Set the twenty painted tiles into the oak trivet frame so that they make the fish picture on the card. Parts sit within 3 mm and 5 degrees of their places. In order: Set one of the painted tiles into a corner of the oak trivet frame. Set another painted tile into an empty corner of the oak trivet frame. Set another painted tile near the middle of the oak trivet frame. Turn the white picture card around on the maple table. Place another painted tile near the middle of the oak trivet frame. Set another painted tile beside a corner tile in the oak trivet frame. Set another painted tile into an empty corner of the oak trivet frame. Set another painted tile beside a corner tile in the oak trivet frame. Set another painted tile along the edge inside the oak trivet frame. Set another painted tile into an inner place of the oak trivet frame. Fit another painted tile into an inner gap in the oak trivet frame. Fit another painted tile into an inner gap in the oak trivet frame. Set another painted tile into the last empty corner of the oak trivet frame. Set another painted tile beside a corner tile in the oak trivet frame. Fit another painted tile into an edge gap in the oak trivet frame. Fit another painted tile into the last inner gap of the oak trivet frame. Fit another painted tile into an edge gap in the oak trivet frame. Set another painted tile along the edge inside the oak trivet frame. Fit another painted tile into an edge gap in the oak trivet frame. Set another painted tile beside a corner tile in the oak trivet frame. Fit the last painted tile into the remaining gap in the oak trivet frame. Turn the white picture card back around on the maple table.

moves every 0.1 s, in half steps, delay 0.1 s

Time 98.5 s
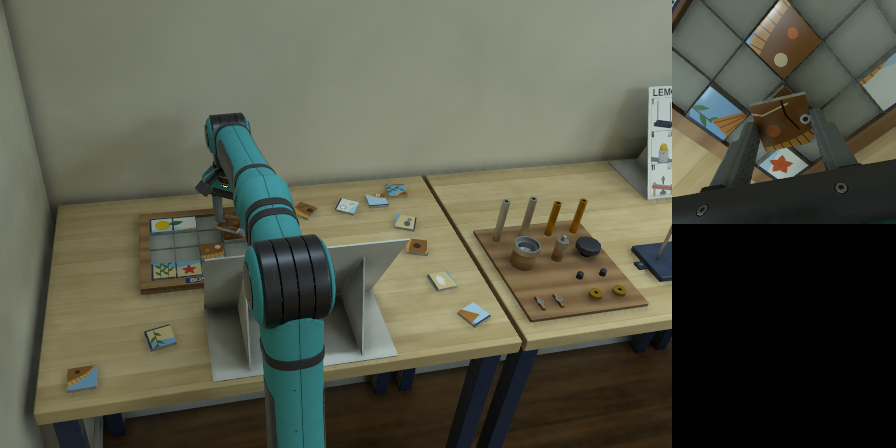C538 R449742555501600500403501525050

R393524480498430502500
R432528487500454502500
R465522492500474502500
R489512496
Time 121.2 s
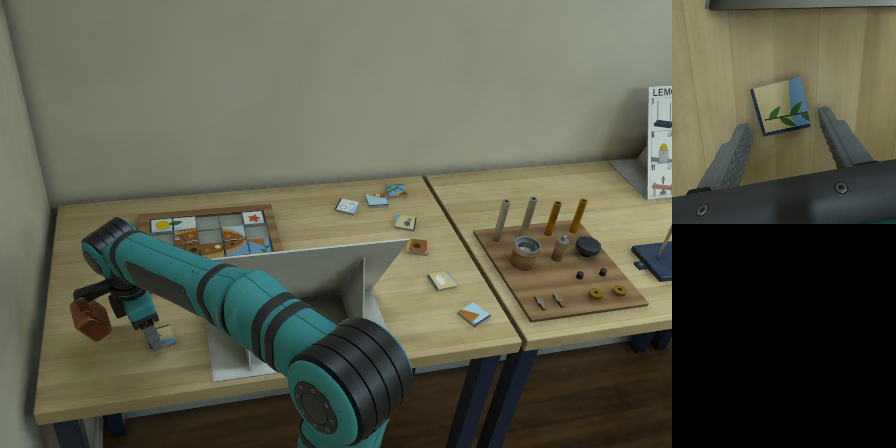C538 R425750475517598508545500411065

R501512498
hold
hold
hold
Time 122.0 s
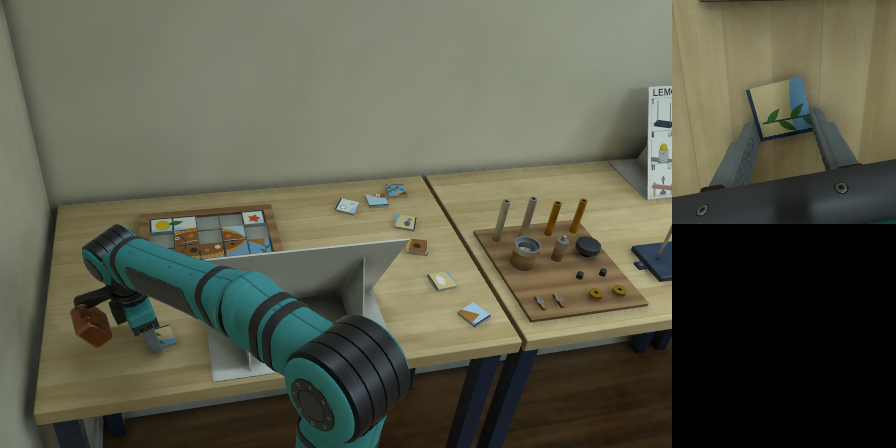C538 R425753475517598508545500411050

R503498499500500500490
R503498499500500500490
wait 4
R501490498
R501480498
R501456498
R501434498
R501412498
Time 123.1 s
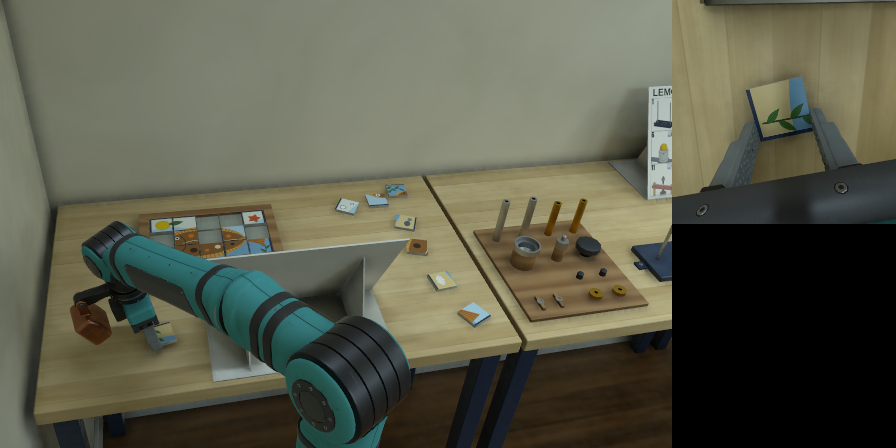C538 R425750475517598508545500411050

R503400499
R503394499
R503392499
R501392498
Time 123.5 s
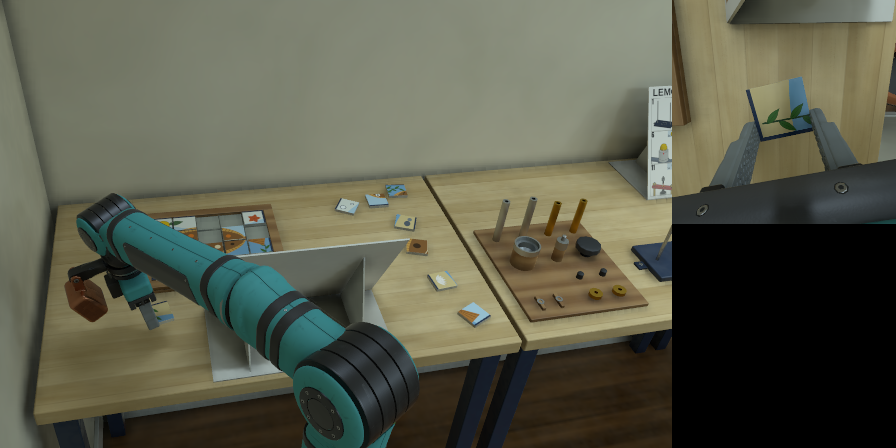C538 R425734475517598508545500411050

R501392498
R501394498
R504394497
R504394497
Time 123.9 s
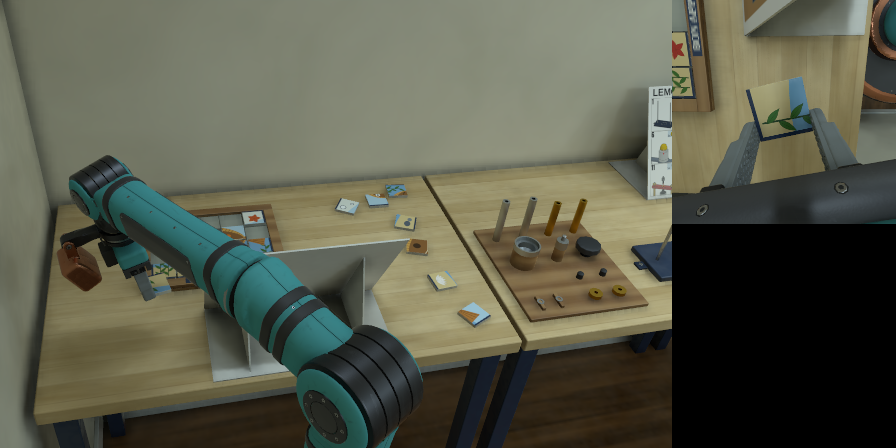C538 R425716475517598508545500411050

R503394499
R501400498
R501410498
R501432498
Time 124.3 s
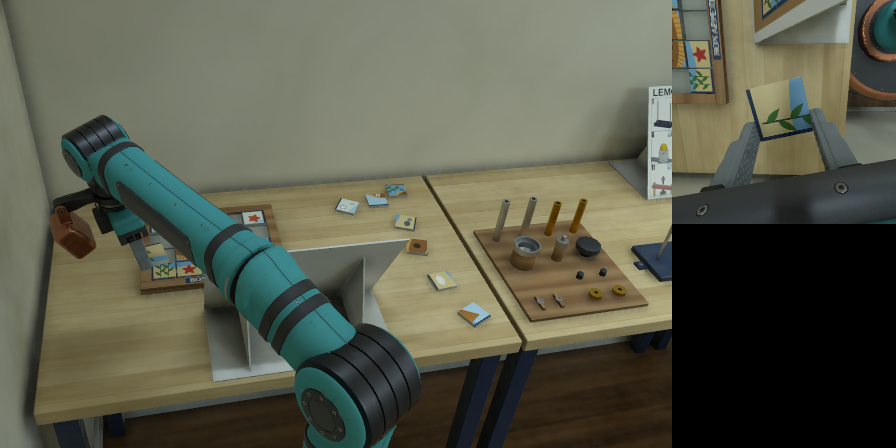C538 R425698475517598508545500411050

R503458499
R503480499
hold
hold
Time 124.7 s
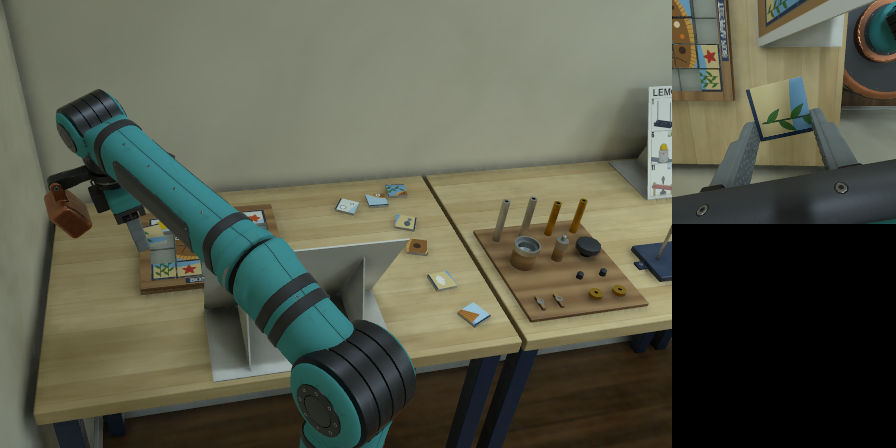C538 R425689475517598508545500411050

hold
hold
B501494500
B503482500
R505496498 B506469500
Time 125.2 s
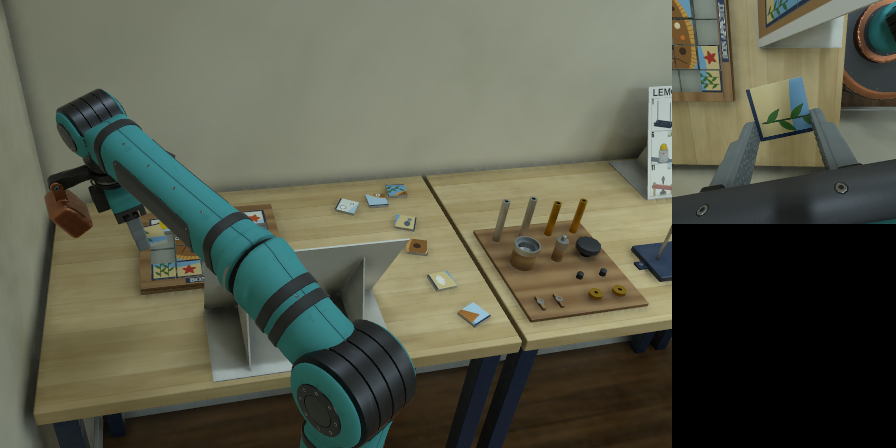C538 R426689475518598508545499411050

B509458500
B511449500
B511441500
B512437500
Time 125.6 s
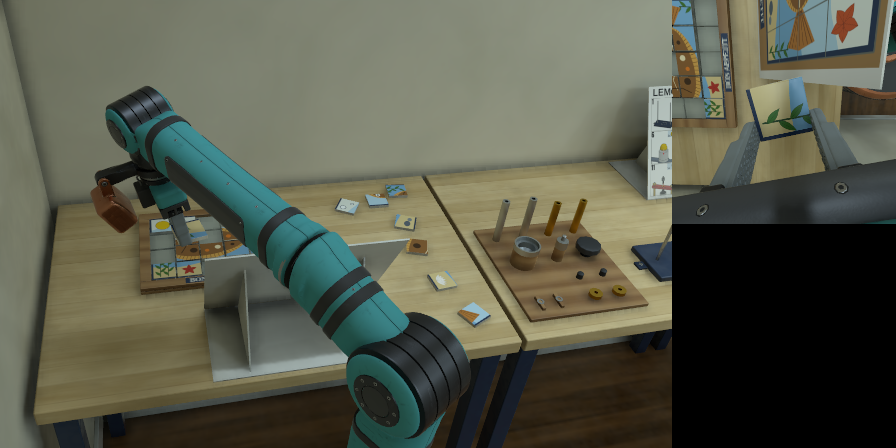C538 R445689480517598508545500411050

B512436500
B513437500
B512441500
B510448500
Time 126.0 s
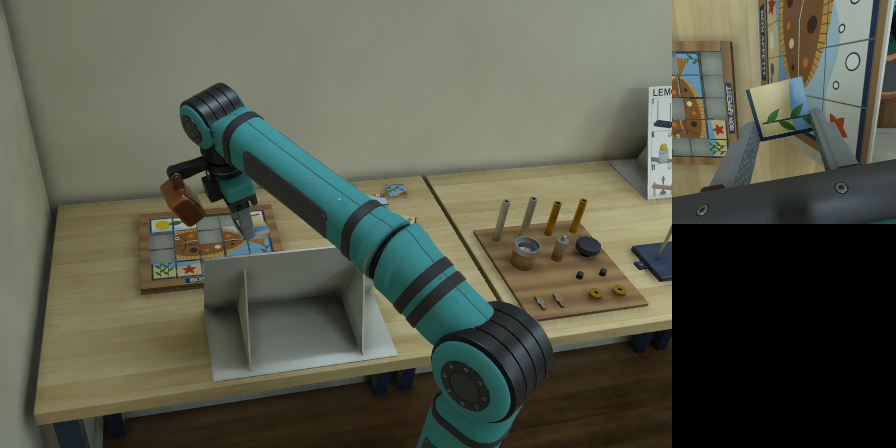C538 R471689487517598508545500411050

B508457500
B506468500
B504481500
hold
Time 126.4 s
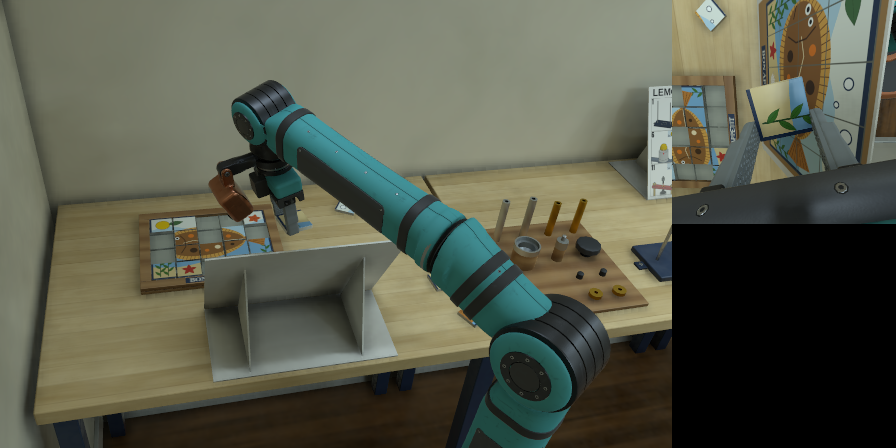C538 R488689491517598508545500411050

hold
hold
hold
hold
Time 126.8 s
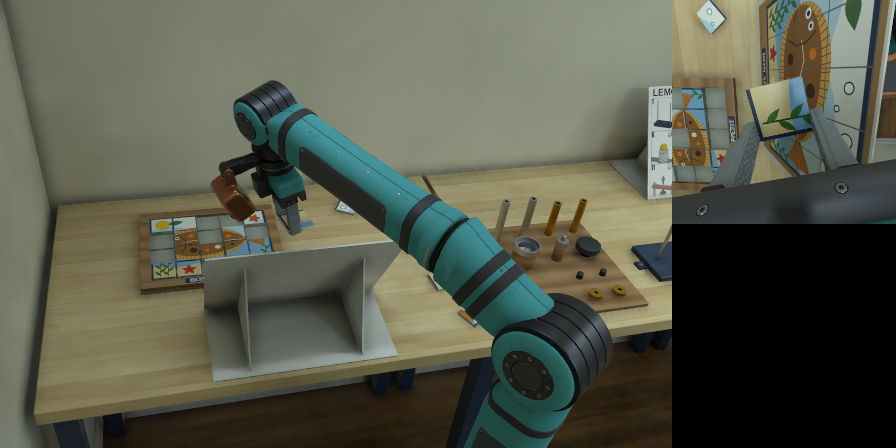C538 R488689491517598508545500411050

R502498501502506501500
R501498503503514504500
R499498511504532506500
R495498520507552510500
R492498529508570512500
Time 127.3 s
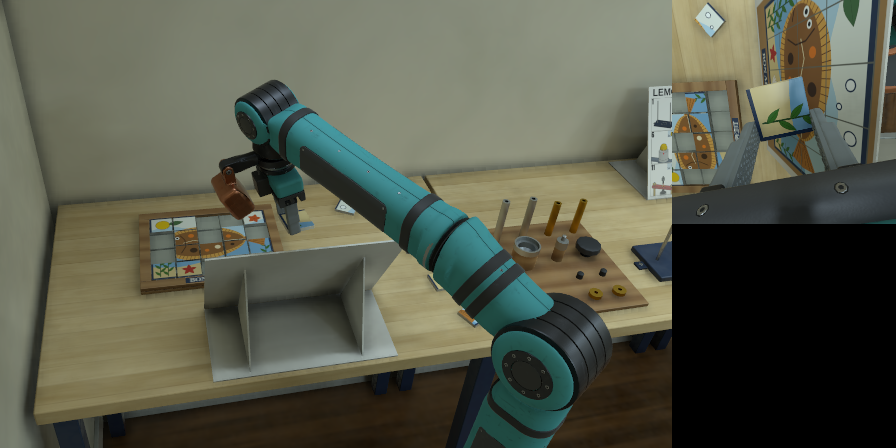C538 R488689491517598508540501408050

R491498535508580515500
R493496537507584516500
R494496538507586514500
R493498539507586514500
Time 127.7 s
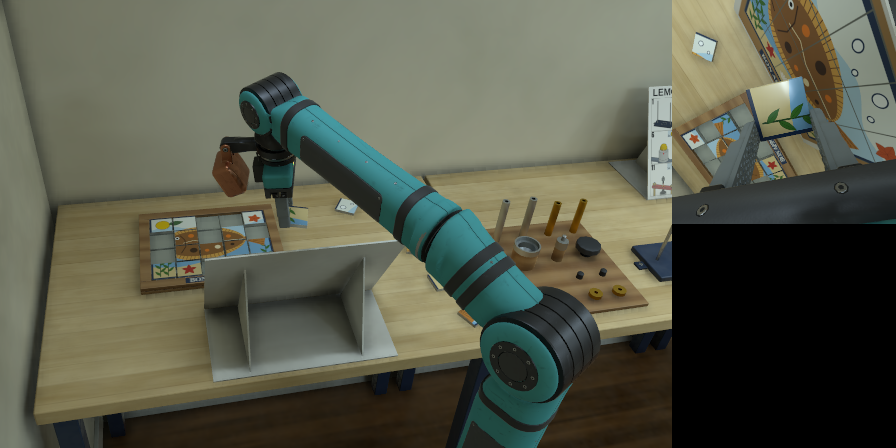C538 R486689498512599506493506400050

R491498537505586513500
R492498537505586513500
R492498538502586513500
R493498539501588512500
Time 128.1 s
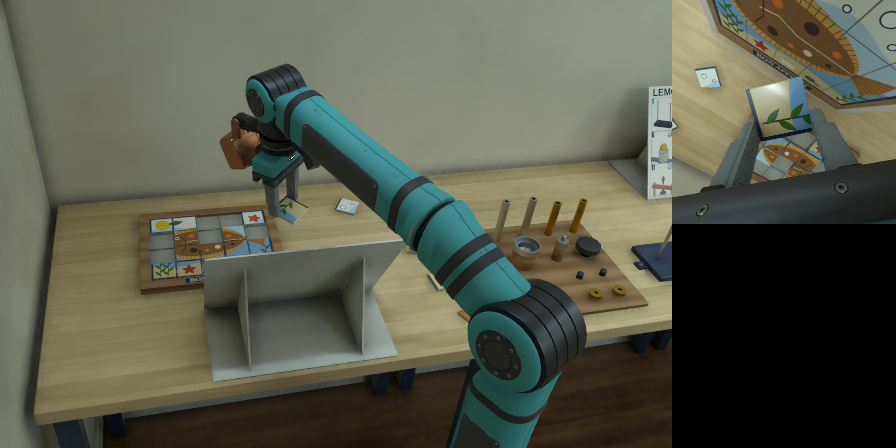C538 R484689504506600504444507418050

R492498539501588513500
R492500538500588513500
R491508537498586511500
R491532538495586511500
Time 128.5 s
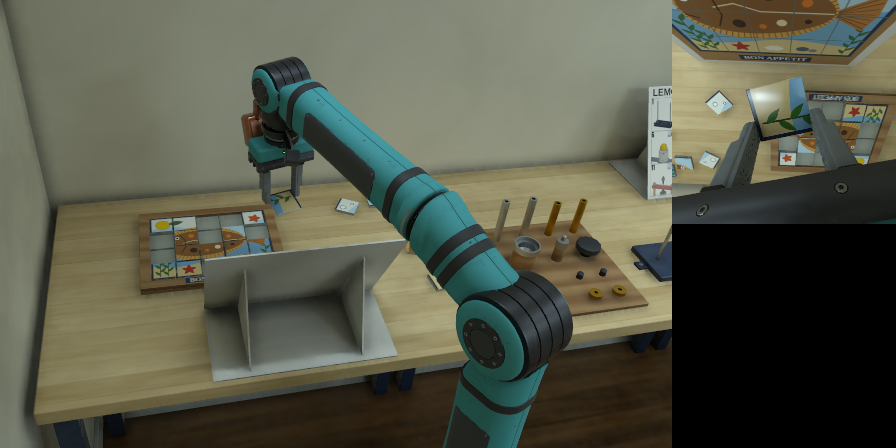C538 R483689511500600502409501458050

R492558537494586511500
R493584537494588509500
R492600538492588510500
R491608539491588509500
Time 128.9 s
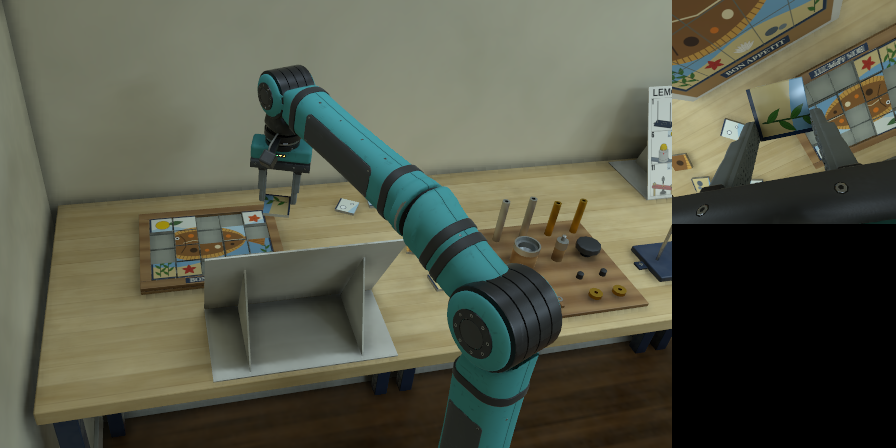C538 R481698518495600500401495509050

R492612539490586508500
R492610537490586508500
R490612537488586507500
R492612537486586508500
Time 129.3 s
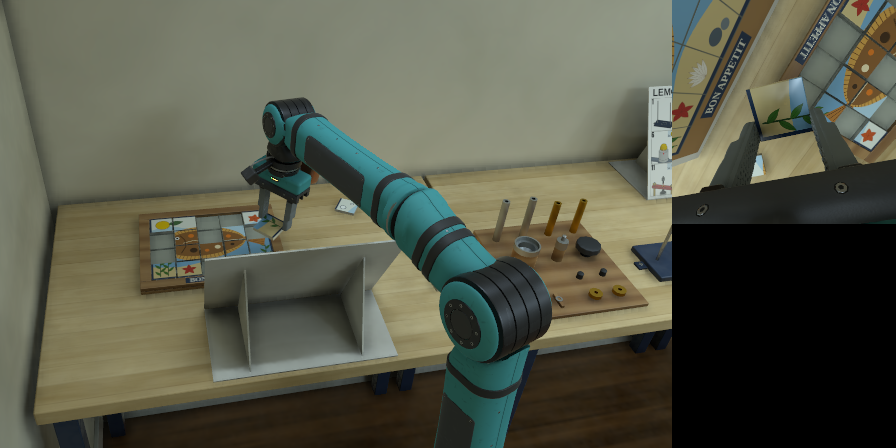C538 R479718525489599498419492558050

R492610538484584507500
R495602532486576507500
R496592526488566504500
R499566515492544503500
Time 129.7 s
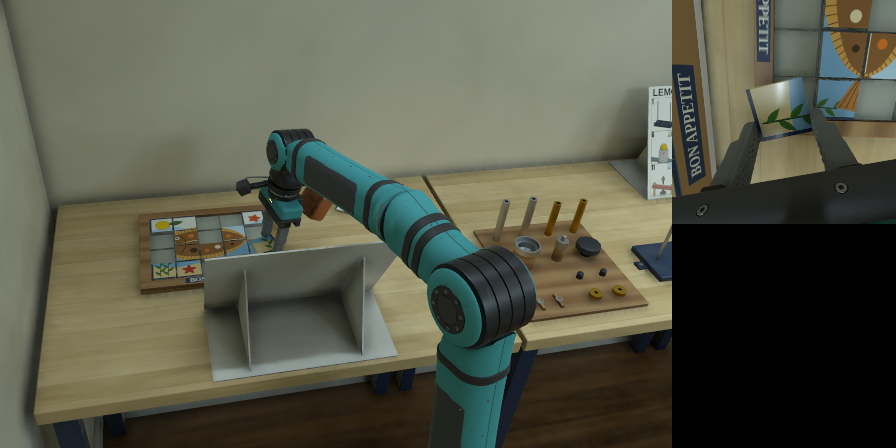C538 R477737532484599496457497590050

R499542508496524501500
hold
R500504498500504500500
hold
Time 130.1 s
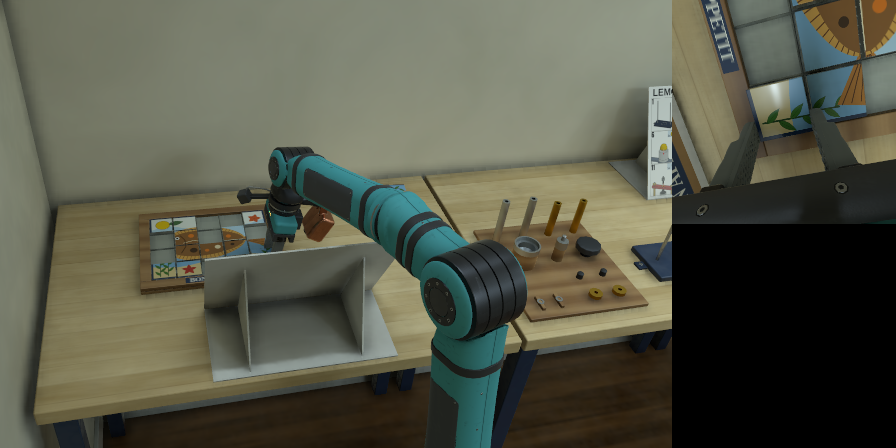C538 R477747534482598495476500597050

hold
hold
R502500500500500502500
R502504500
R502506500
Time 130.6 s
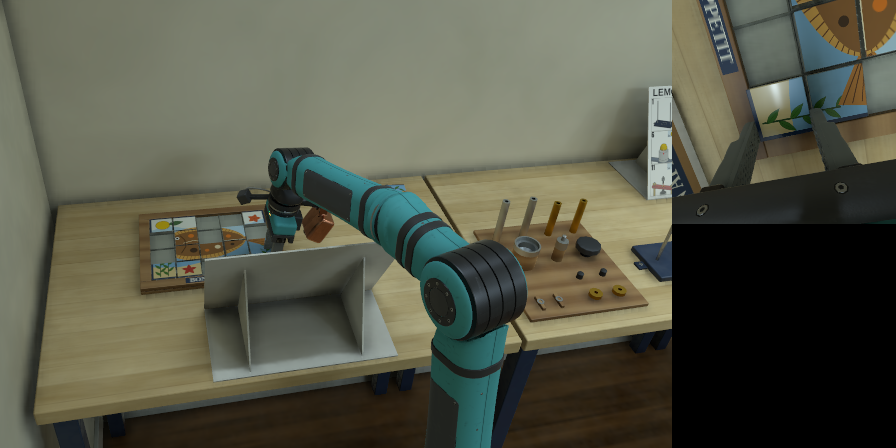C538 R477747534482598496477500597050

R502504500
R502502499
R502500499500500500511
R502500499
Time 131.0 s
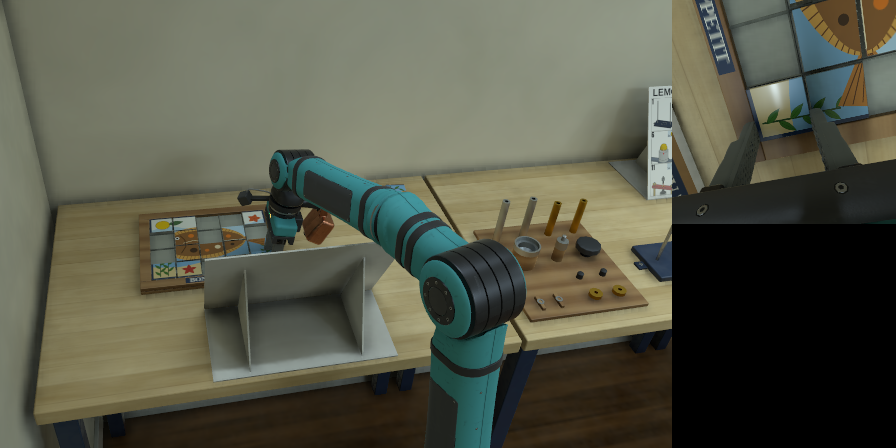C538 R477749535481598495477500597050

hold
hold
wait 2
R502490499
R502480499501500502504
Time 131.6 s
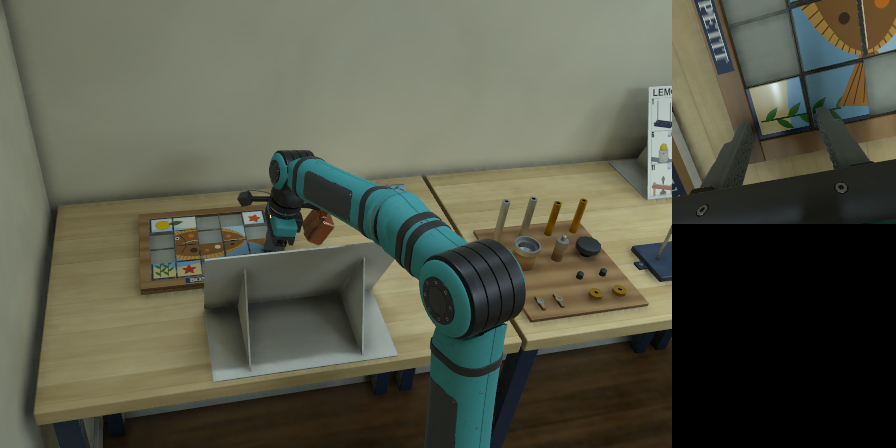C538 R477749535481598495477500597061

R510466502502496500500
R521456509502492500500
R549460526505478497500
R580474543507466496500
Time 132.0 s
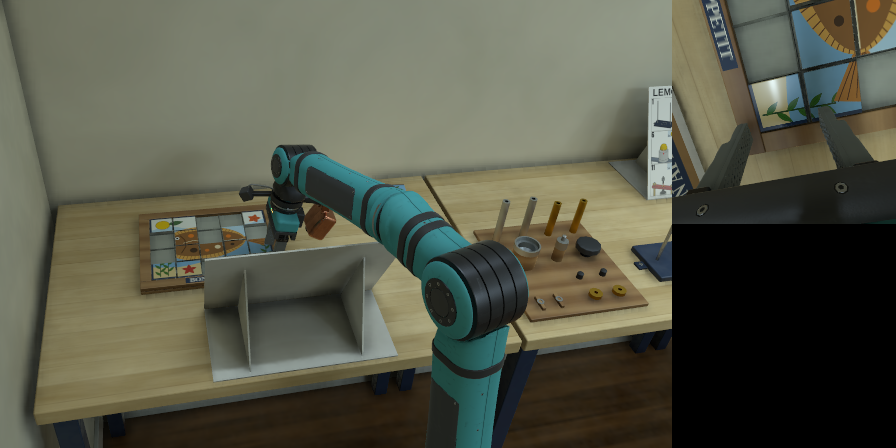C538 R478745535481598496475499597065

R609486561510454495500
R628494570511450493500
R639498576510446491500
R645498577509444491500
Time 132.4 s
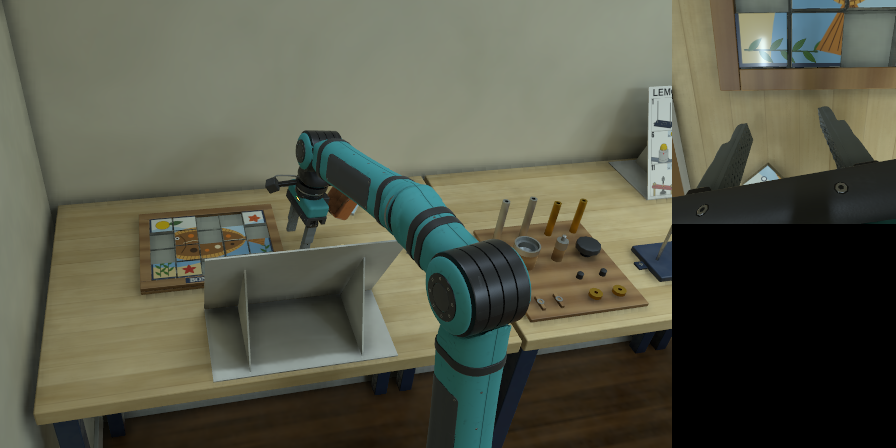C538 R494741545484599496453496588065

R646498580510444492500
R646498580510444490500
R645500579509444490500
R644498580507444490500
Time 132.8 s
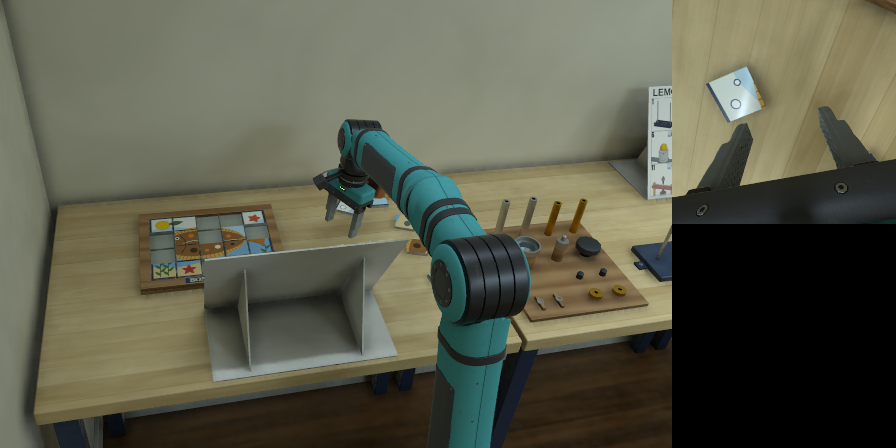C538 R518741559490599497426494568065

R642500580507444490500
R641502578505444490500
R623514566504450491500
R601524555503458492500
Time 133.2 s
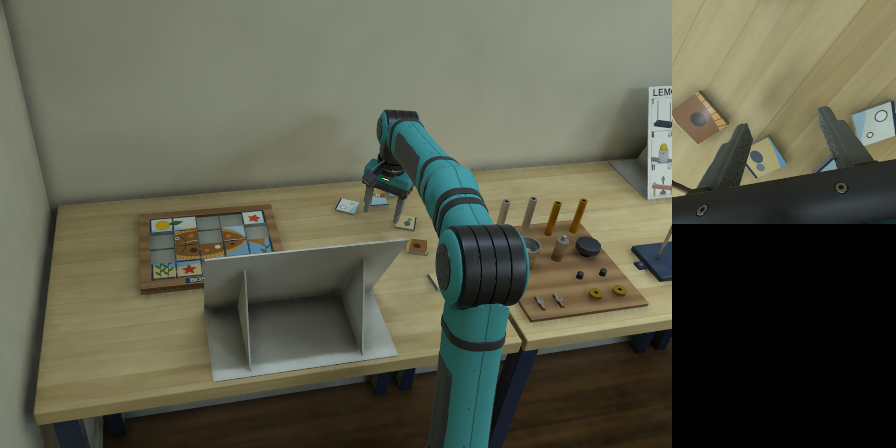C538 R543742572495600499408496539065

R565526535504472492500
R534520520503484495500
R512512506
hold
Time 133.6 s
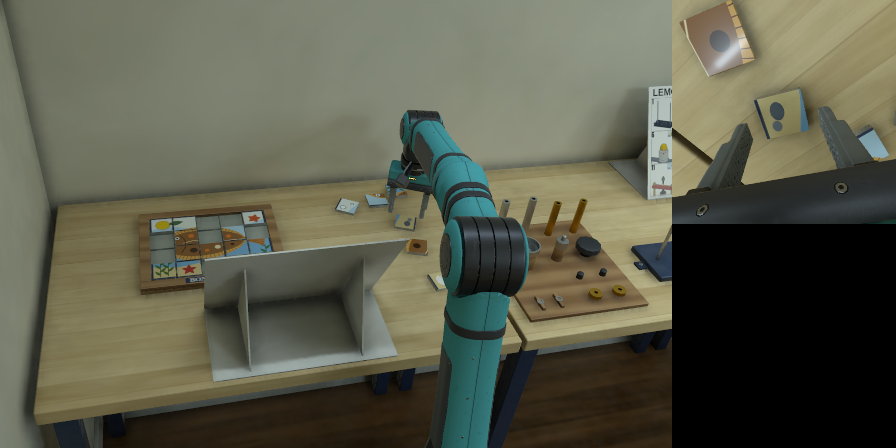C538 R556746580499600500402499520065

hold
hold
hold
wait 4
R498510500500498500500
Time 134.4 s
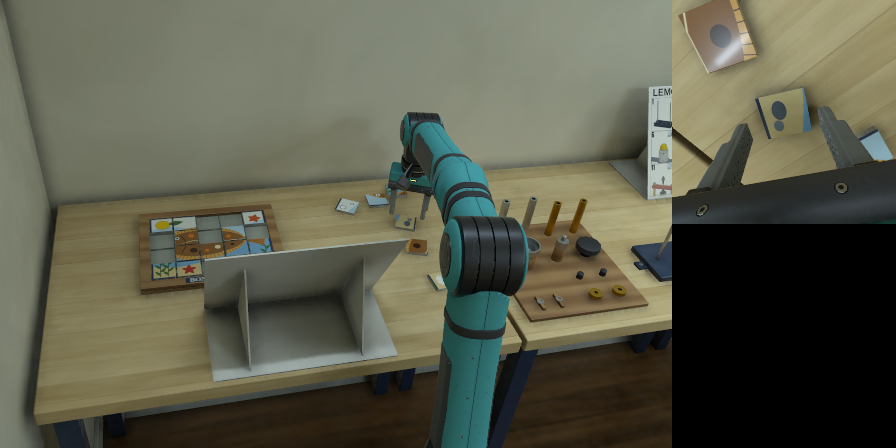C538 R557747580500600500402500519065

R498520500
R498528502
R500526500
R500520498
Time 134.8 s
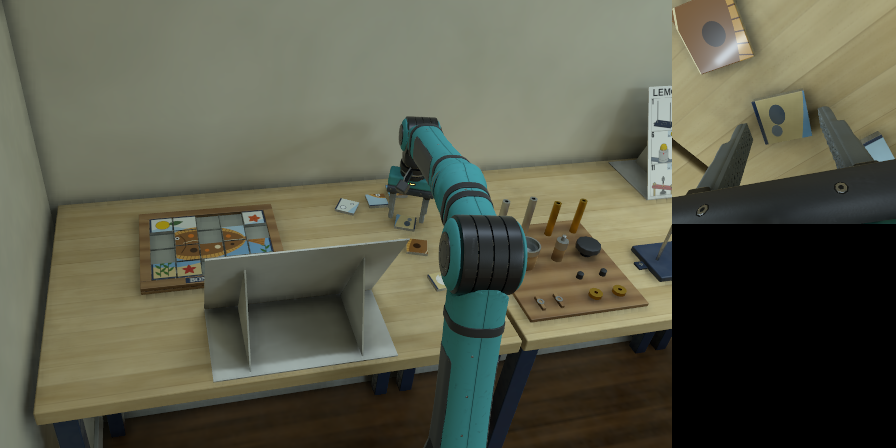C538 R557750581500600500402500518065

R500512498
R500504498
hold
R500498498500500500460
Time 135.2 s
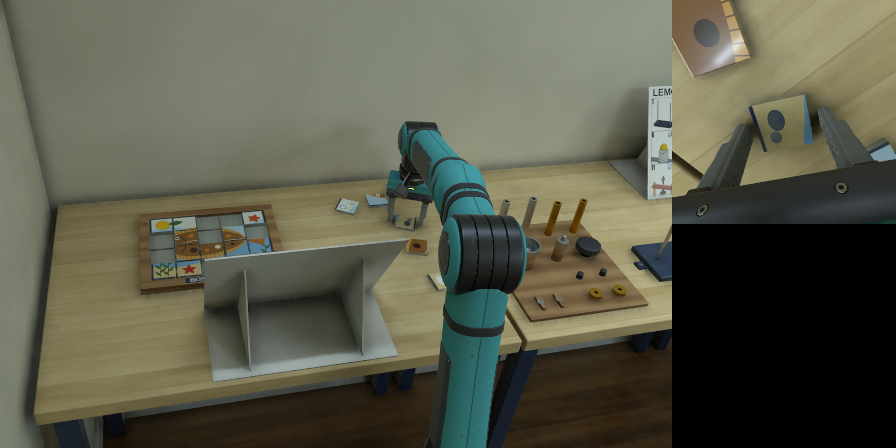C538 R557753581500600500402500518065

R500496498500500500460
R500498498500500500460
R500498498500500500490
R500498498500500500490
R500498498500500500490
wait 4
R500490498
R500478498
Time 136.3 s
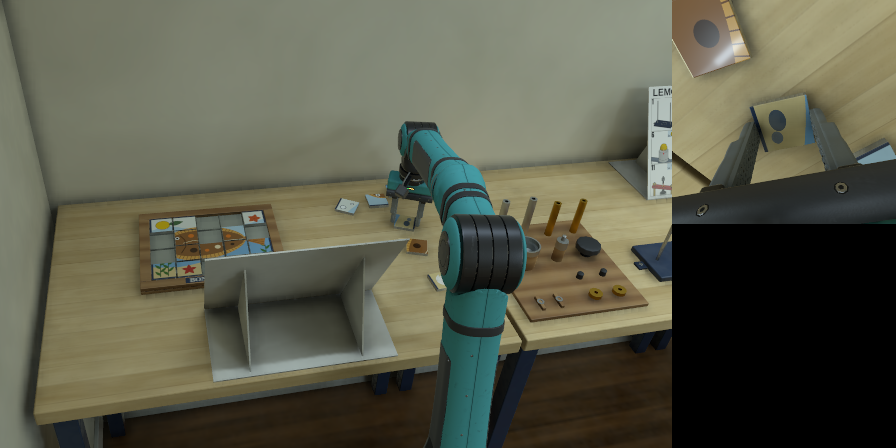C538 R556753581500600500402500518050

R495458495502502500500
R484442489500506500500
R457440476500516500500
R427452461500526500500
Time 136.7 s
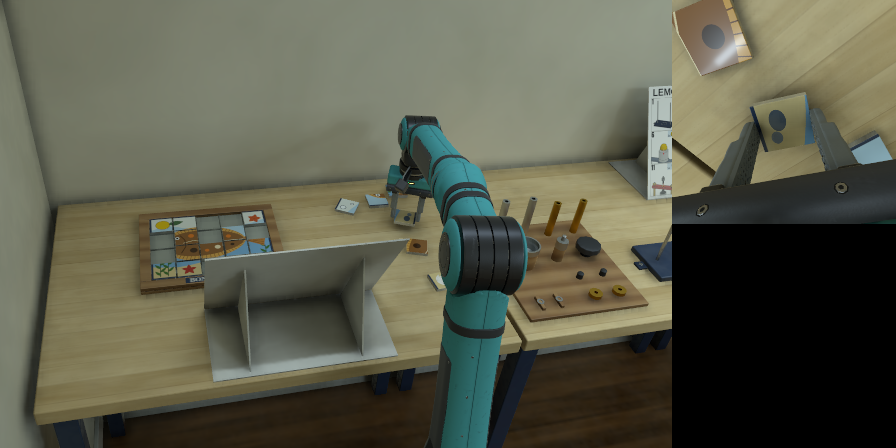C538 R556748580500600500402500519050

R400472446500536500500
R381486437500540500500
R372494433500544500500
R371498431500544500500
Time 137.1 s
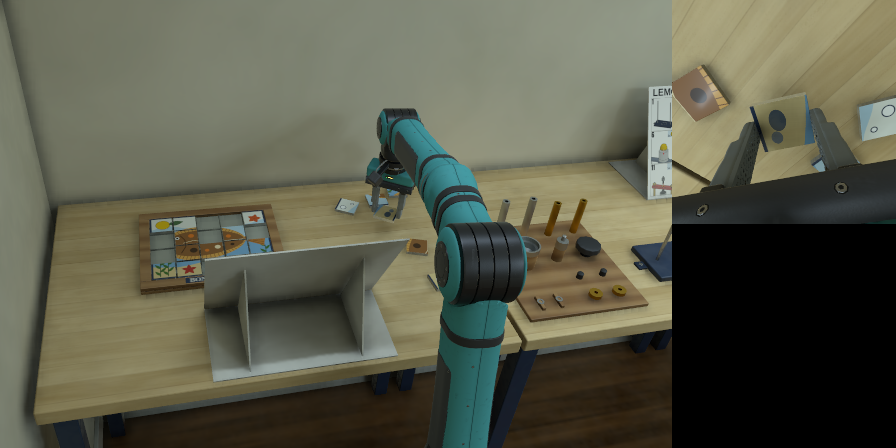C538 R540742573500600500407500537050

R369498430501544502500
R370498429499542503500
R370496430499544503500
R371496429498544501500
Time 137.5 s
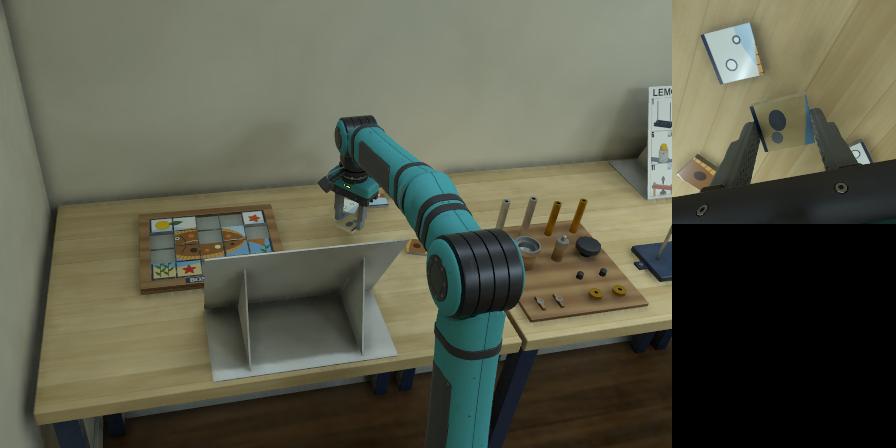C538 R518742561501600501420500560050

R370498430498544501500
R369498430499542501500
R370498430500544503500
R370498430500544503500
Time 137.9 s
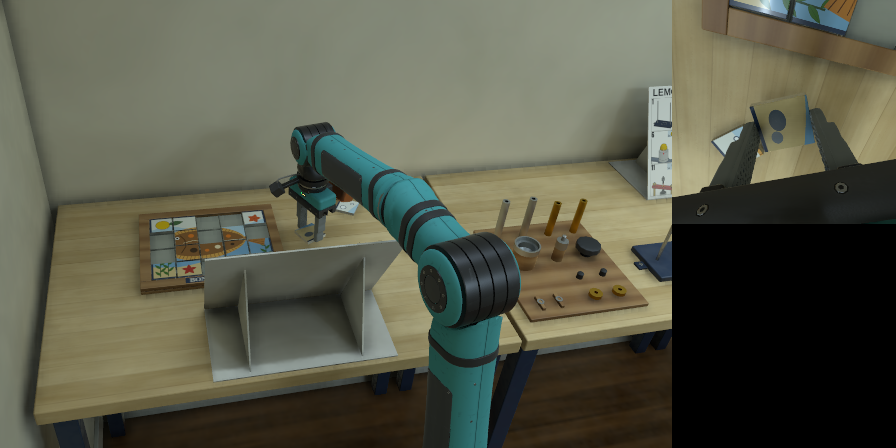C538 R495741549501600500439500579050

R371498430499544502500
R375502432499542502500
R391514442499538502500
R412526452499532502500
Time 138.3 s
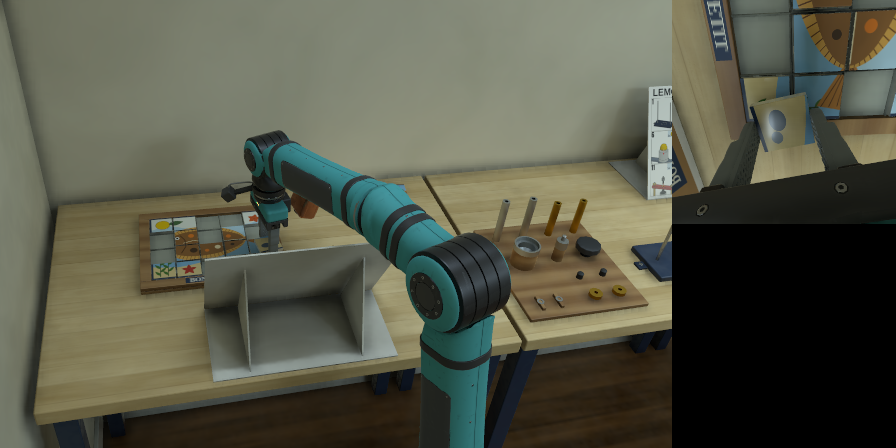C538 R473742537501600501462500592050

R443528469499522502500
R470522483499512502500
R489510493
hold
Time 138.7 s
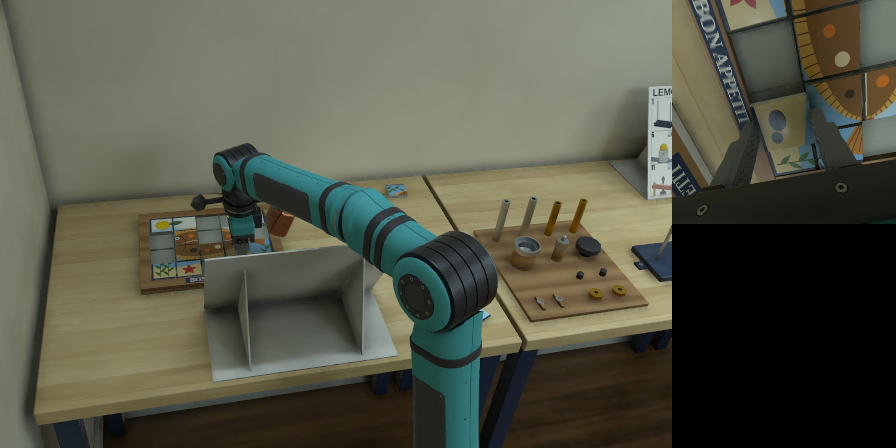C538 R460746531500600500476500597050

hold
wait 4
R504496499
hold
hold
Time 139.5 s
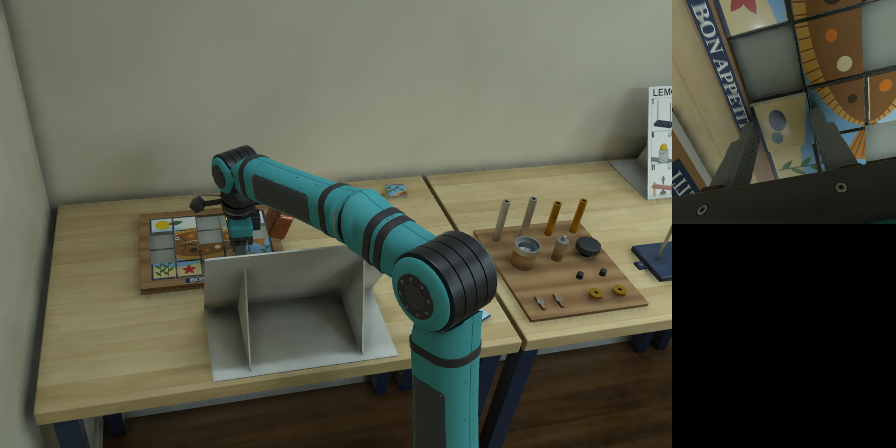C538 R460747531500600500477500597050

hold
hold
R501502496
R501506496
R501508496
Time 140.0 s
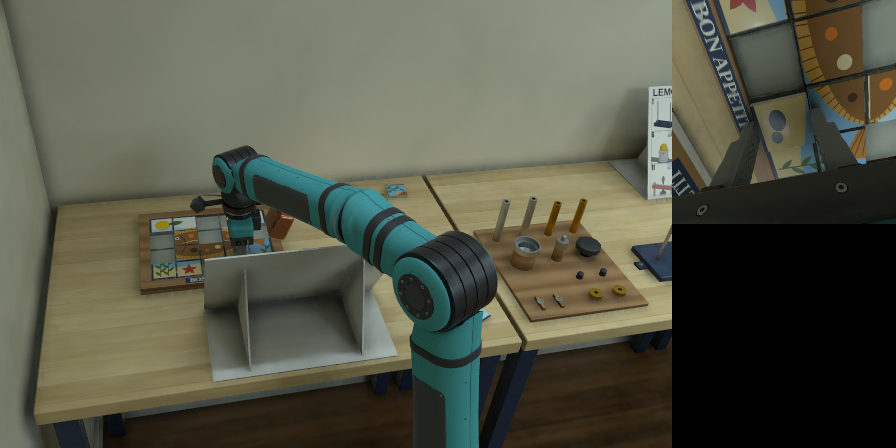C538 R460747531500600500477500597050

R503508497
R502506499
R502504499500502500511
hold
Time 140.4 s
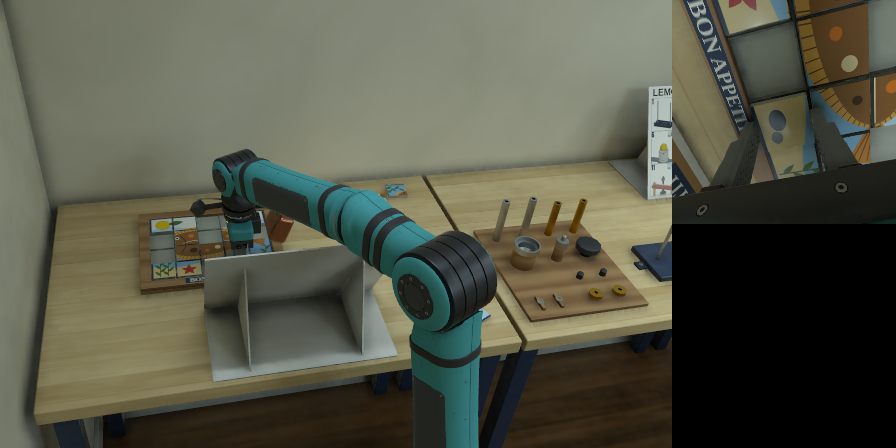C538 R460749531500600500477500597050

hold
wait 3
R502490499
R502480499500500500504
R510464500
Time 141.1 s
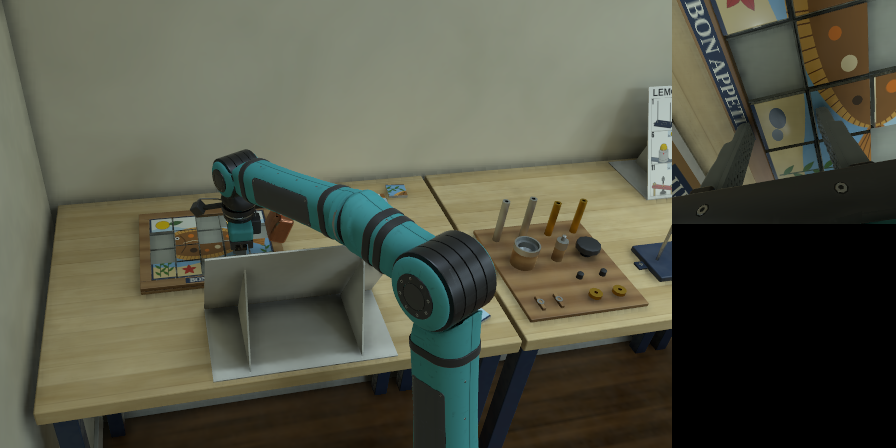C538 R460749531500600500477500597061

R522454503500498500500
R551458512
R581470521500496500500
R614486529
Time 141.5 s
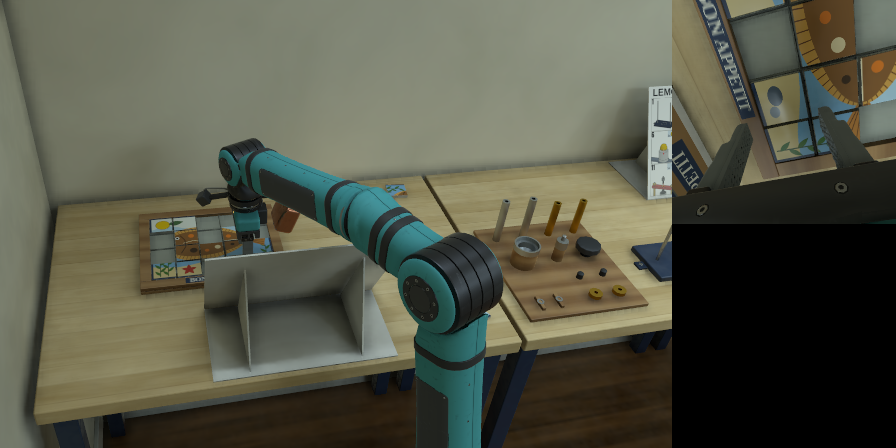C538 R465742532500600500476500597065

R636492531500496500500
R648496527500496500500
R652498520
R654498514501496498500
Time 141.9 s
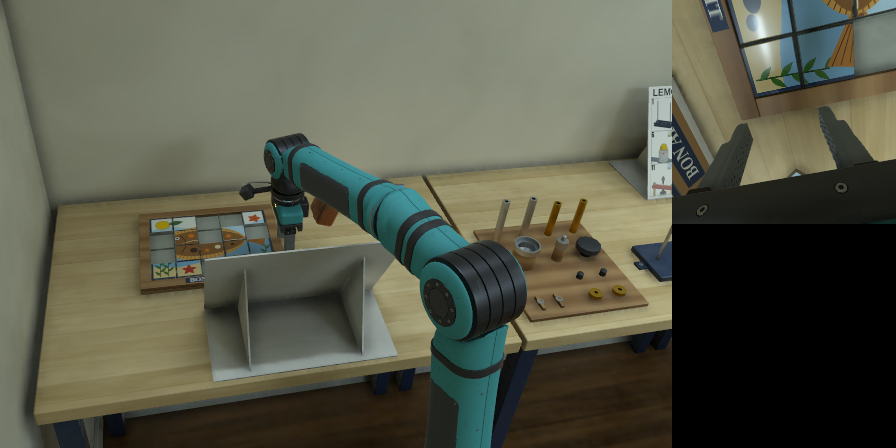C538 R488741537499600500474500597065

R653498508501496498500
R655498503501496498500
R654498498501496498500
R655498491501496498500
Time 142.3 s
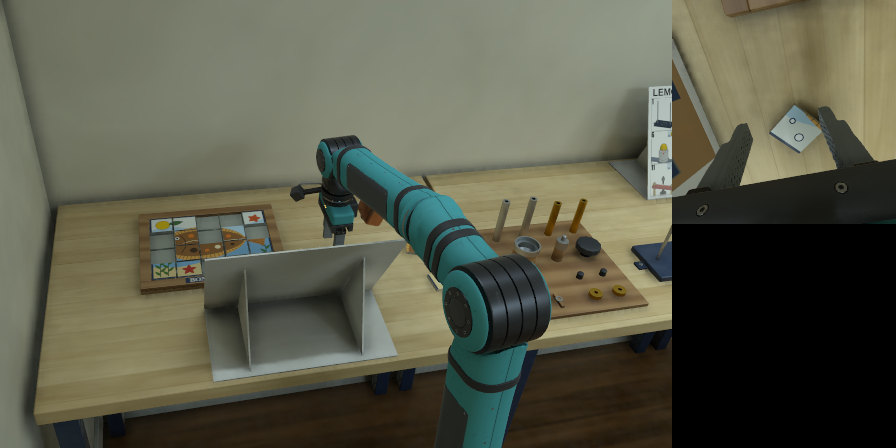C538 R511742539499600499472500596065

R655496483502496499500
R656498476501496498500
R656498471501496498500
R654500464501496498500
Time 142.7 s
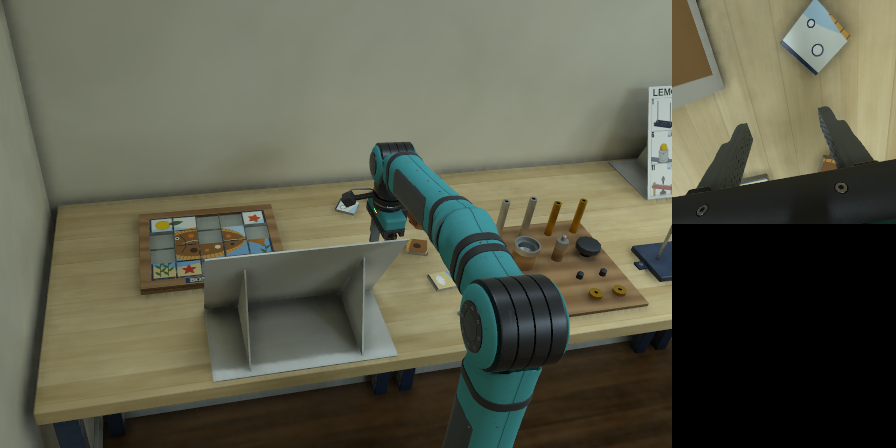C538 R541741536499600500470500595065

R649502460501496498500
R631512459501496496500
R609522465
R570526475
